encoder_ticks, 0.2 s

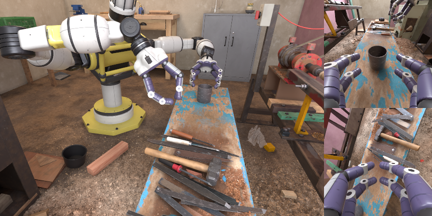R joints 143 45 -104 99 -95 65 9, 978 -289 190, 60 15 -78, -49 -71 -51, 15, tips 29 -23 232, 29 17 230, -29 17 230, -29 -17 230. L joints 114 69 -89 120 -72 26 -109, 827 216 100, 48 -78 -40, -85 -52 0, 124, tips 29 75 235, 29 -75 234, -29 -75 234, -29 75 235. Torso joints 41. Camera 1476 -883 537, -61 65 -45, 72 69 0
3678,2560,868,3179,973,2785,2154,15,29,-23,232,29,17,230,-29,17,230,-29,-17,230,3351,2834,1030,3409,1224,2339,812,124,29,75,235,29,-75,234,-29,-75,234,-29,75,235,41

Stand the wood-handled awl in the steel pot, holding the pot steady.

3678,2559,867,3181,967,2784,2155,33,29,-30,235,29,30,234,-29,30,234,-29,-29,234,3351,2834,1030,3409,1223,2340,814,125,29,76,235,29,-75,235,-29,-75,235,-29,75,235,41
